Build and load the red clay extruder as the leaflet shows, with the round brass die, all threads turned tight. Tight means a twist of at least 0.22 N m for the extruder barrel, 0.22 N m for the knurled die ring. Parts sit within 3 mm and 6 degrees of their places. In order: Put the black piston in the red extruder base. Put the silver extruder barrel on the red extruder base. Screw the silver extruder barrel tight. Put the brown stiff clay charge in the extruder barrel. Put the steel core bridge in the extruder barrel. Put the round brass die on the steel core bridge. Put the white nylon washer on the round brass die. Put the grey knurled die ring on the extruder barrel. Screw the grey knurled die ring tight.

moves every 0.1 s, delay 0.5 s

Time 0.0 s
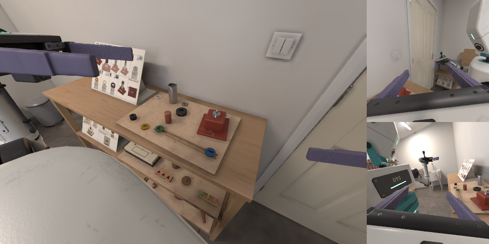C542 R556546273403507522523539589128e607577193 L474516308600507499500483402128e403585300 E542541

hold
R498497500 L500499502499501499500
R494492499 L499498505497501497500
R492490499499501499500 L498496510494502495500
R493491501498502498500 L498494516490504492500
R494493505497504498500 L498493520488506489500
R495496508496505497500 L498493521488506489500
R497499510496506496500 L499492521488507489500
R500502512495508495500 L501491521487507490500
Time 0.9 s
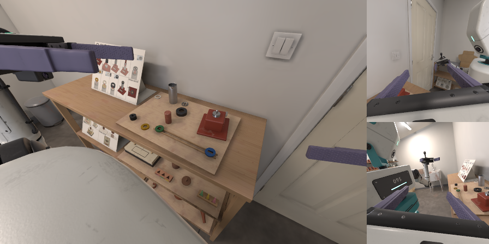C542 R554544273403507523524539589128e608576194 L474515309600504498499479402128e404586299 E542541

R501504512494509495500 L506492520488508492500
R502504512494509495500 L511492518489510493500
R503505512494509495500 L516492517489512494500
R503506512494509495500 L520492516489513495500
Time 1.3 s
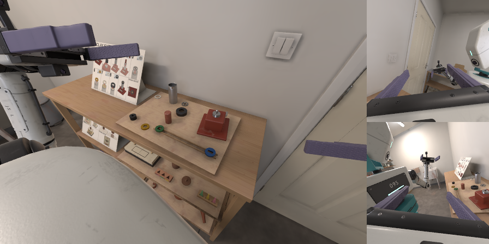C542 R552541276405513528531543585128e609574194 L473512318599487489485464408128e407590298 E542541

R504506511495509495500 L524491512490513496500
R505505510495508495500 L528489509491513498500
R506505509494509495500 L533488504493514501500
R506505508494509495500 L538487499494514503500
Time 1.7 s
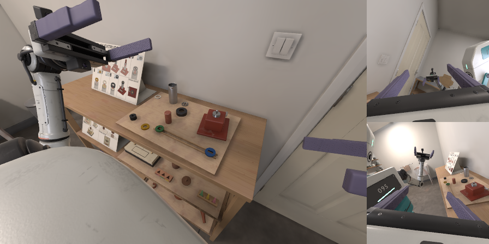C542 R552543281411523539545547576128e612570192 L476508327593472478466451420128e410591301 E542541

R506505507495509495500 L542485493496514504500
R507506506494509495500 L544484487498514506500
R508505505494509495500 L545485481500513508500
R508505503494509495500 L544486477501512509500
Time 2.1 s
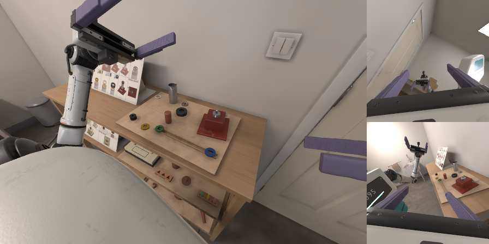C542 R554545285418532547557549566128e614565191 L486504331586464465450443435128e413586309 E542541

R508505502495509495500 L542488473504510511500
R509505502495509495500 L541491470506508513500
R509505500494508495500 L538495469507506513500
R509504499494508495500 L535499469508504514500
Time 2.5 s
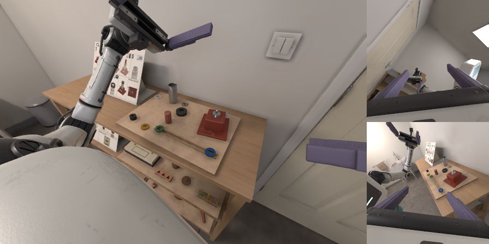C542 R557548289429544555570550551128e616560190 L507497328577468445440435454128e418574324 E542541

R509504499494509495500 L531504471510502514500
R509504497494509495500 L527508473511500514500
R510504496494509495500 L524511476511499514500
R510503495494509495500 L521514478512498513500
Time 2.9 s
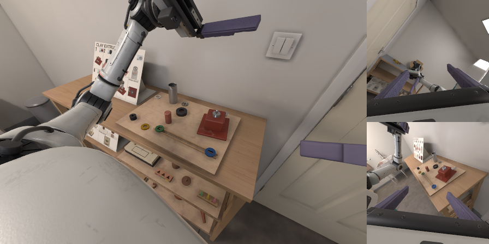C542 R561550290441554560580547536128e617555189 L526492315572486432446427458128e432559336 E542541

R510503493494508495500 L518517483512496513500
R510503492494508495500 L515519488512495513500
R510502492494509495500 L512521492512494512500
R510502491495509495500 L510524496513493512500
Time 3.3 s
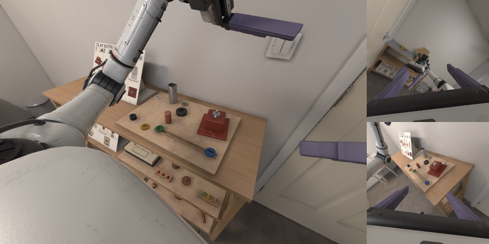C542 R564552289452563561587544522128e618550189 L538494304570508429458424450128e444546341 E542541

R510502489495508495500 L507525500512493512500
R510502488494508495500 L505525503512492511500
R510501487493509495500 L503527507512491511500
R509501486494509495500 L500528510512491511500
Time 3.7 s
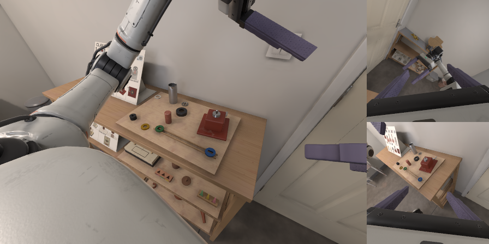C542 R569553286467573560592538504128e619545188 L547503296568538438479428433128e451535342 E542541

R510501485494508495500 L497528514511491510500
R511501484494508495500 L494528517511490510500
R510500484494509495500 L491529520511489510500
R511501484494509495500 L489529521511489510500
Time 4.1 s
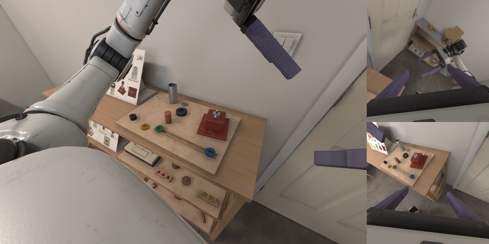C542 R574554281481580557595531489128e619540187 L550514297566560455500441420128e454527342 E542541

R512501484493508495500 L486529523511489510500
R513501483494508495500 L483529524510489510500
R513501483494509495500 L479529526510489510500
R514502484494509495500e499488496 L475530528510488511500
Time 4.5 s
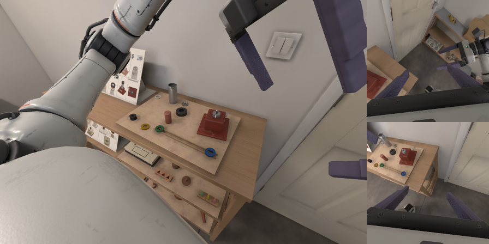C542 R578554275493585552594523476128e619535187 L549525302561575474518455413128e454522341 E542541

R512502486495507495500e499487493 L473529528509488510500
R510501488496506496500e499489494 L473527527509488509500
R508500491497504497500e499492496 L478522522507490508500
R506501493497503498500e499492496 L486515515505494505500
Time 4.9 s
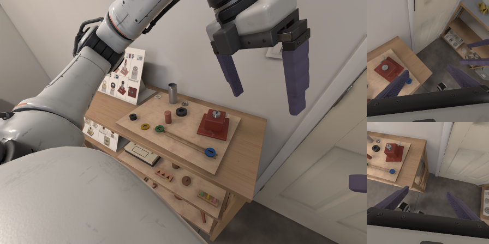C542 R584555267508590543591511460128e619531186 L542540314549587499541476412128e451521341 E542541

R504501496498502499500e499494497 L492508508503497503500
L497503503
hold
R500500500
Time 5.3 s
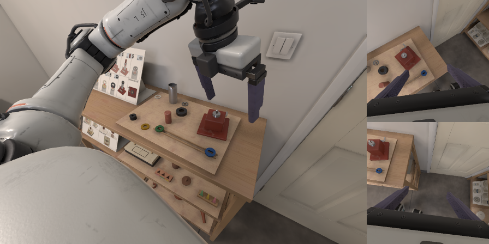C542 R589555261518592536586502449128e619527184 L530553326535592520559495419128e445522341 E542541

hold
B501500505
B505500517
B510500532
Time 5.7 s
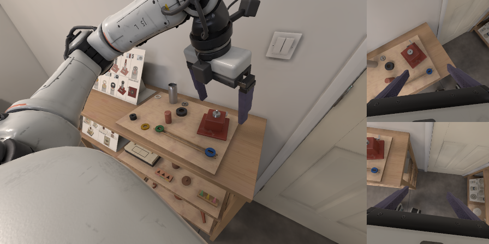C542 R591555259520592533585500448128e619524183 L527556329530592524562500422128e443523341 E542541

L499500502 B515501546
R500501502 B519501558
B520501565
L499501500 B521501568
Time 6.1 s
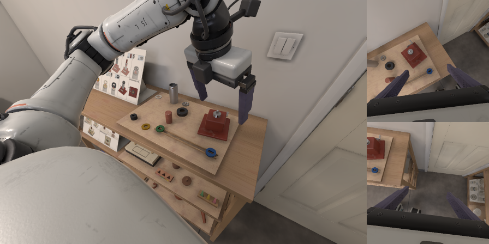C542 R591555259520592533585500448128e618524182 L527556329530592524562500422128e444523341 E542541

B520501566
L500500500 B519501560
B516501550
B512501538
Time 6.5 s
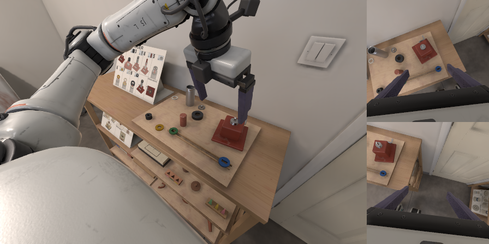C542 R590556260520592533585500448128e617524178 L527555329530592524562500422128e446523341 E542541

B507500523
R500499498 L500499499
L501499499
L501500499
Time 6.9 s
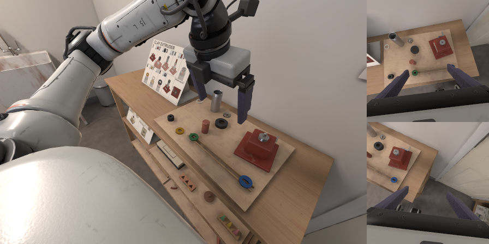C542 R590556260520592533585500448128e617524180 L527556329530592524562500422128e445523341 E542541

hold
hold
hold
hold
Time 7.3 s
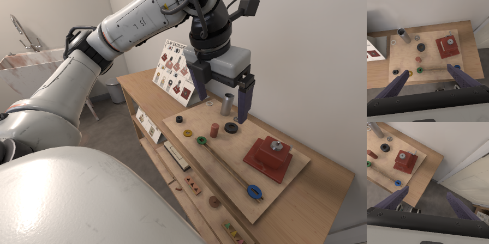C542 R591556259520592533585500448128e619524183 L527556329530592524562500422128e443523340 E542541

E488500
E463499
E437498
E423498
E432499
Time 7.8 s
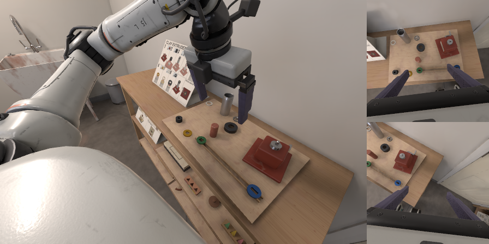C542 R591555259520592533585500448128e619524183 L527556329530592524562500422128e443523341 E542541

E457499
hold
hold
hold
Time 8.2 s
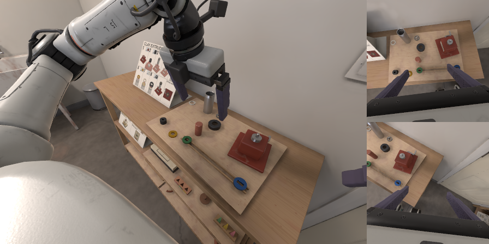C541 R584556274514592536593500463128e625524204 L509556332526592529575500434128e425523329 E532541

hold
hold
hold
L496504503500499500496
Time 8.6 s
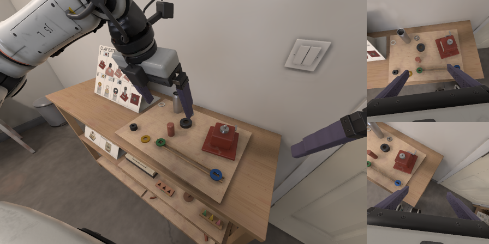C541 R574556289507592538598500481128e627524227 L490556332520592533586500449128e407523313 E521541

L490509507500498500485
L481517514500496500500
L474524519500495500473
L470528522501494500500
L467529523501493500487
L467530524501493500500
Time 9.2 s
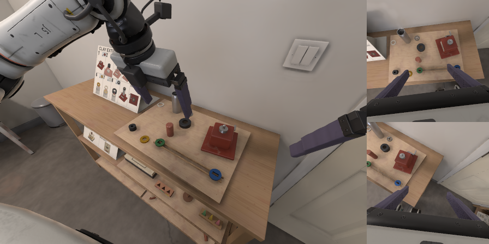C541 R573556290507592538598500482128e627524228 L488556333519592534587500450128e406524312 E521541

L467530524501494500488
L467530524501494500500
L467530524501493500487
L467530524501493500500
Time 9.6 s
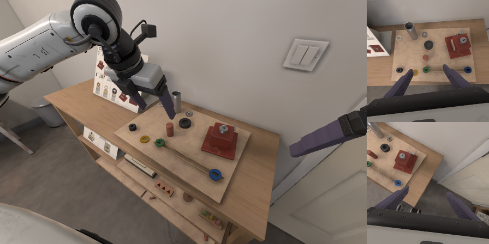C541 R573556290507592538598500482128e627524228 L478566340517592535590500456101e396530307 E521541

L467529524501493499491
L468528523502493499500
L470525522502494500500
L477518517501496500500
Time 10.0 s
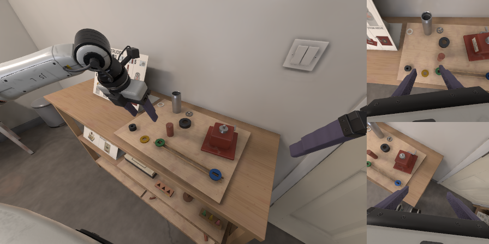C541 R573556290507592538598500482128e627524228 L463580351513592538594500465076e386536298 E521541

L485511511501497500500
L492504505
hold
hold
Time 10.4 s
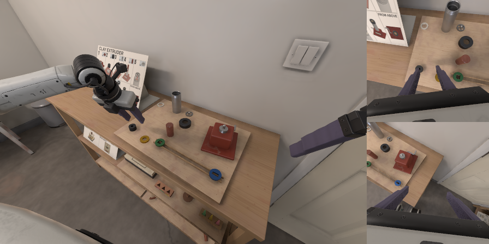C541 R573556290507592538598500482128e627524228 L448593362510591540597500476054e380539292 E521541

hold
hold
L500503500
L501506500
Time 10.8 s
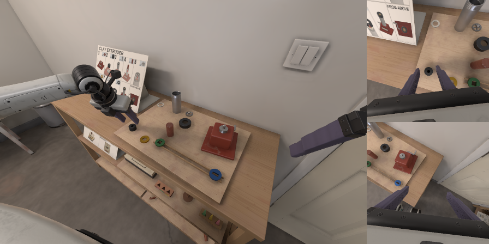C541 R573556290507592538598500482128e627524228 L441599367508591542598500480054e379540289 E521541

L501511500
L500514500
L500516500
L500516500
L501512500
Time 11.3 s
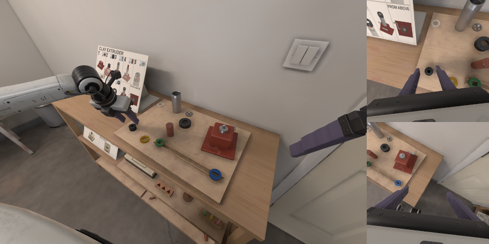C541 R573556290507592538598500482128e627524228 L441599367508591542598500480054e379540289 E521541

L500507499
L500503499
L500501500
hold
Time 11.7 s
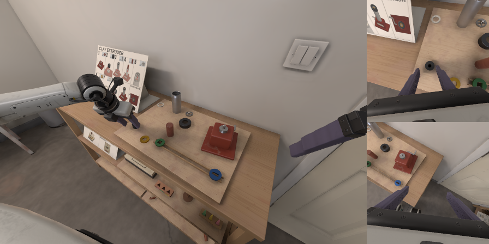C541 R573556290507592538598500482128e627524228 L441605367508591542598500480054e379541290 E521541

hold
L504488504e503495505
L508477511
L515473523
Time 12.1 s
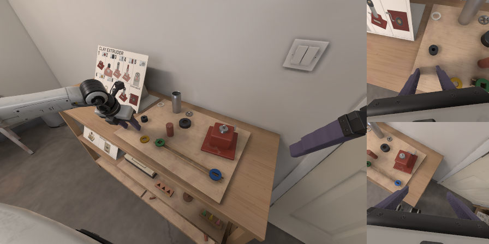C541 R573556290507592538598500482128e627524228 L441609367508590542598500480054e379542290 E521541

L521477532500500500500
L520488530501500500500
L514501521
L507504511
hold
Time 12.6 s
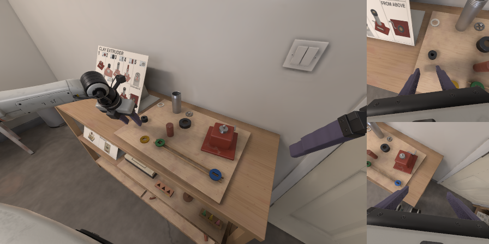C541 R573556290507592538598500482128e627524228 L443602371508590542598500480054e380540292 E521541

hold
hold
L500503500
L500506500
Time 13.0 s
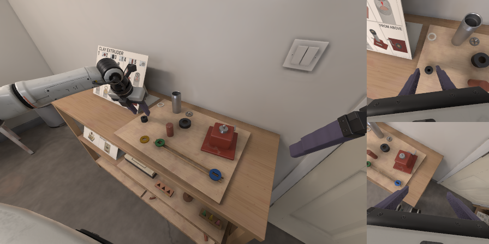C541 R573556290507592538598500482128e627524228 L451599382508590542598500480054e390541302 E521541

L500510500
L500514500
L500517500
L500516501
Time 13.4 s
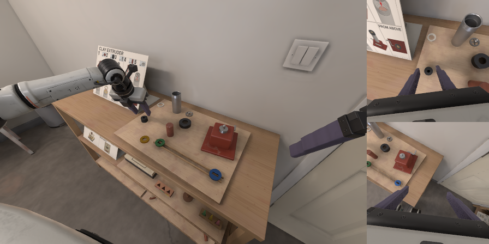C541 R573556290507592538598500482128e627524228 L451599382508590542598500480054e390541302 E521541

L500512500
L500507500
hold
hold
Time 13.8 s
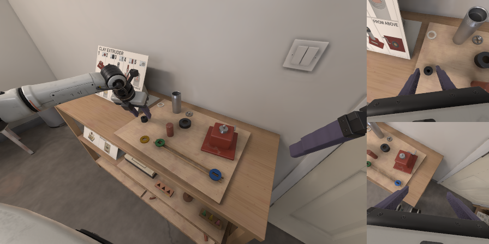C541 R573556290507592538598500482128e627524228 L451603382508590542598500480054e390543302 E521541

hold
L500500500500500500460
L500500500500500500460
L500500500500500500460
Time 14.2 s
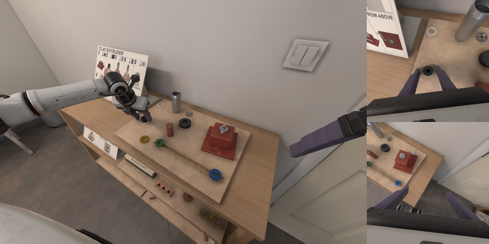C541 R573556290507592538598500482128e627524228 L451608382508590543598500480054e391544302 E521541

hold
L500500500500500500460
L500500500500500500468
hold
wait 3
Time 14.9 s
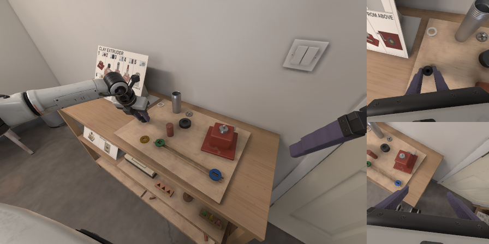C541 R573556290507592538598500482128e627524228 L451609382508590543598500480032e391544302 E521541

L504494498
L508486497500501500500
L514474495500503500500
L520466492500504500500e507488507
L525463490500504500500
L528465488499503500500
L533470487499504500500
L537475486500504500500
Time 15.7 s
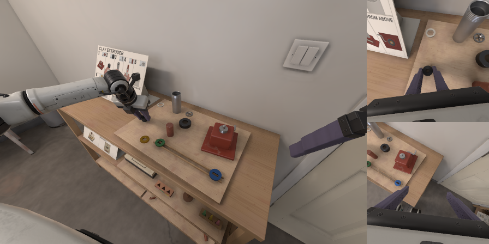C541 R573556290507592538598500482128e627524228 L453606382509590543598500480032e391544303 E521541

L540482484500504500500
L543486482500504500500
Re500501500 L546490482500504500500e529492515
L547492482500504500500
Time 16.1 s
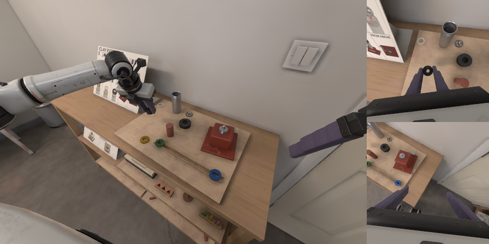C541 R573556290507592538598500482128e627525228 L462592378511590542597500475032e395539306 E521541

L548492481499504500500
L548492480500504499500
L547493481500504499500
L547493481500504500500
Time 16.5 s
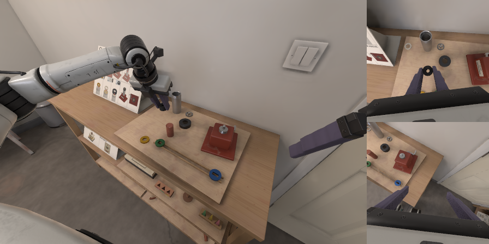C541 R573556290507592538598500482128e627525228 L481582370514590541595500468032e405537313 E521541

L546494482500504500500
L545497482501504499500
L540500484501504499500
L536504486500504500500
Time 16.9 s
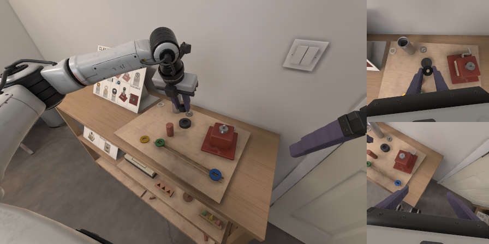C541 R573556290507592538598500482128e627524228 L502578362516590540593500463032e420533319 E521541

L531509488500503500500
L525512490500502499500
L516511493500502499500
L508508496
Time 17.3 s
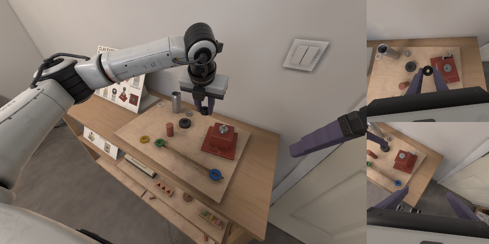C541 R573556290507592538598500482128e627524228 L523575353518590539590500457032e438531322 E521541

L504504498
hold
hold
hold
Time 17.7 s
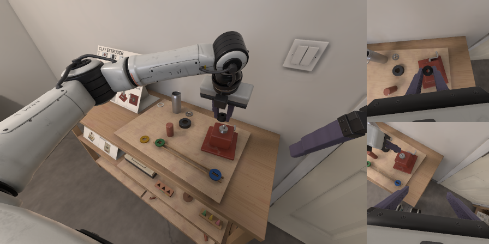C541 R573556290507592538598500482128e627524228 L537579348520590538588500453032e450532322 E521541

L500503500
L500508500
L500510500
L500510500
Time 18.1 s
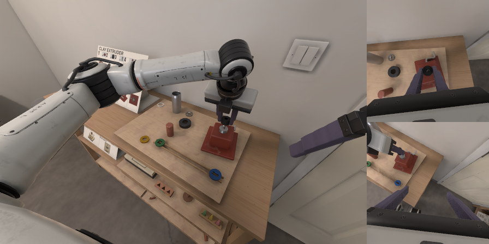C541 R573556290507592538598500482128e627524228 L539581347521590538588500452032e452533322 E521541

L499510500
L499510500
L500508500
L501505500
hold
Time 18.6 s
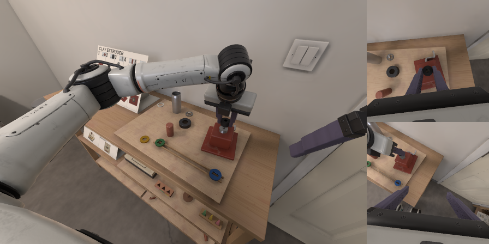C541 R573556290507592538598500482128e627524228 L540583347521590538588500452032e451535322 E521541

L500501500
hold
hold
L500502500500500500518
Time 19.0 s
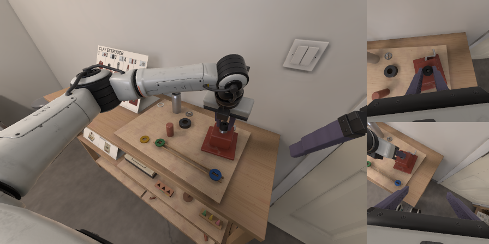C541 R573556290507592538598500482128e627524228 L539588347521590538588500452032e451537322 E521541

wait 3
L500499501
hold
hold
L500500500
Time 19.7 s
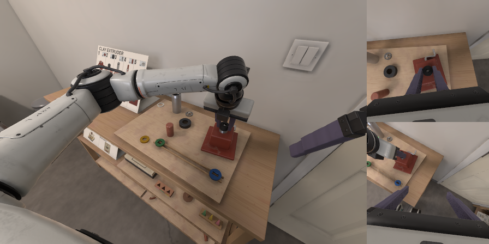C541 R573556290507592538598500482128e627524228 L540588347521590538588500452032e451537322 E521541

hold
hold
L500493500
L500485500
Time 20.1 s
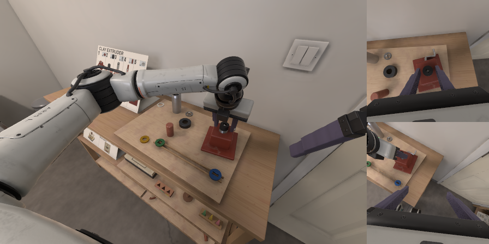C541 R573556290507592538598500482128e627524228 L539588347521590538588500452050e451537322 E521541

L498475502
L495468505500500500503
L490469512
L486476518500500500507
L479485525
L474493531501500500505
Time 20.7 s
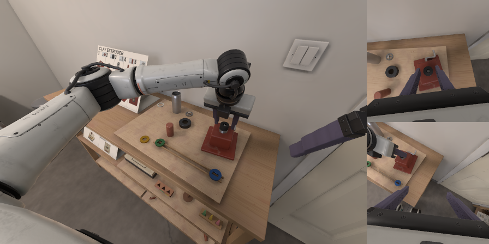C541 R573556290507592538598500482128e627524228 L539584347521590538588500452050e451536322 E521541

L470499536
L468503538500500500505
L468503538
L468503538501500500504
